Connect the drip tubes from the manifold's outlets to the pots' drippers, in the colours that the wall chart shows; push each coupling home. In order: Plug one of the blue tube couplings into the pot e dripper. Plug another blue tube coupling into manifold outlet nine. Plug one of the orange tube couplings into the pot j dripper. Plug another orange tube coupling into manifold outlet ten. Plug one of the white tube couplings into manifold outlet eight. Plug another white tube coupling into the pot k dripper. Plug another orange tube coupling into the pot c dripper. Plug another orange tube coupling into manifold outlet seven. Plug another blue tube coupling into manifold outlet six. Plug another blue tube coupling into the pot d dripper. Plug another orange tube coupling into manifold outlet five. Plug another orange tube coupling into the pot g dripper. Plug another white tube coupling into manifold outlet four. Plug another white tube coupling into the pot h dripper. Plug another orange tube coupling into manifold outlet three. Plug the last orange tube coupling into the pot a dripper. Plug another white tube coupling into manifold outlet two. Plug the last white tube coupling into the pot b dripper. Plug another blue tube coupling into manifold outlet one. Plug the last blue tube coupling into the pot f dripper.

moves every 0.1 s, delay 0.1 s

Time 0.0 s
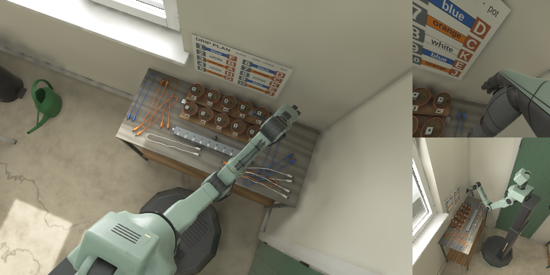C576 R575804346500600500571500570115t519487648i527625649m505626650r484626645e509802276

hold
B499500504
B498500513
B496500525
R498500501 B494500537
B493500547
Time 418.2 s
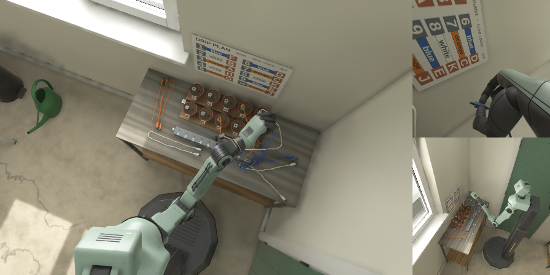C576 R568799342585548522525426563000t522541628i525567630m508554576r487551568e470842253

R483527512488488494500
R482528511487489494500
R482529510487489494500
R481530510487488494500
R481529510488488494500
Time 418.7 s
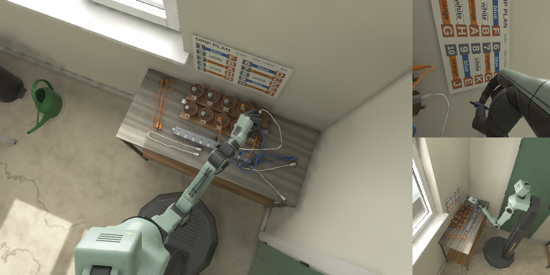C576 R559814349586543529501443582000t524541628i525567630m508554576r487551568e464844246

R481528509488489494500
R482528509487489493500
R482528508488488493500
R482527508488488493500
R482526507488489493500
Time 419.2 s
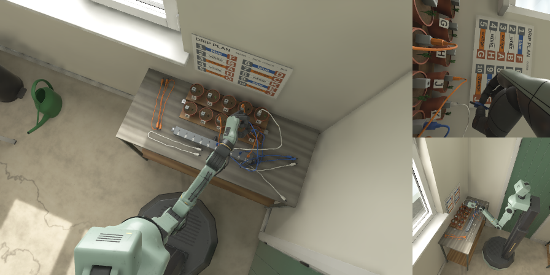C576 R548829354584539537476465591000t524541628i525567630m508554576r487551568e460845241

R482525506489489493500
R485523505490490494500
R488519504491491495500
R490514503493493496500
R493509502496495497500t501508496i500493496
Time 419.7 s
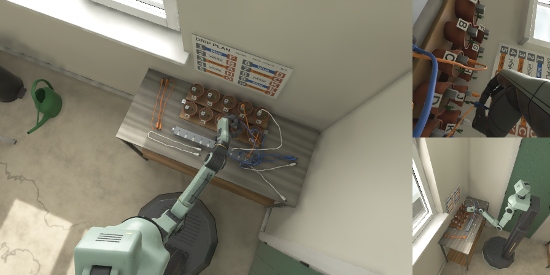C576 R539842358581537546456488589000t524541628i525567630m508554576r487551568e458845239

R497505501t501505497i500495498
Rt501504498i500497499
hold
hold
hold
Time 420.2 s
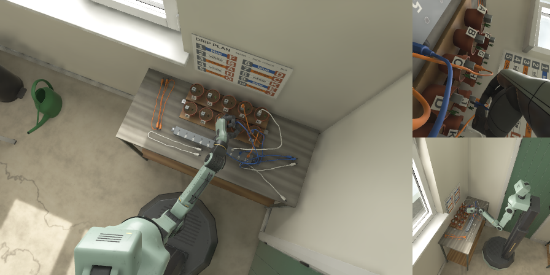C576 R537845358580536548451492587001t524541628i524568631m508554576r487551568e458845239

hold
R500504500497499498500
R500508500495498496500
R500510501497498496500
R500510500498499497500t499505499i501495498
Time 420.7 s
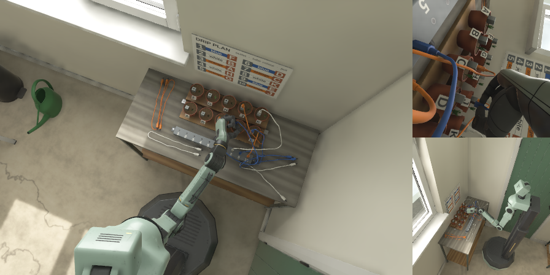C576 R537847358581535548450498586001t524541628i524568631m508554576r487551568e458845239

R500509500
R499507500t499506498i501494497
Rt500507497i501492496
R500502500t501508497i502491496
Rt501509496i502491495
